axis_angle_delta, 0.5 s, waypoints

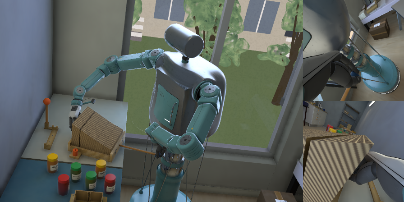R 533 -250 833, 0 33 -94, 72 66 23, 0, tips 15 42 124, 21 51 125, 4 50 125. L 195 106 823, 6 -6 -100, 93 36 3, 13, tips 16 -31 124, 22 -53 125, 4 -65 125. Base. Camera 1153 1294 1941, -51 -72 -46, -85 51 14

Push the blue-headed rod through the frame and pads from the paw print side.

right position: 0.0 0.1 0.0; rotation: 0.60 0.50 0.63 0.1; thumb: 0.1 0.4 -0.1; index: 0.0 -0.2 -0.1; middle: 0.0 0.0 0.0
left position: 1.2 -1.2 0.1; rotation: -0.57 -0.82 0.03 0.5; gripper: 0.0; thumb: -0.2 -1.4 -0.4; index: -0.1 1.1 -0.4; middle: 0.1 0.9 -0.3
base: 0.0 0.0 0.0
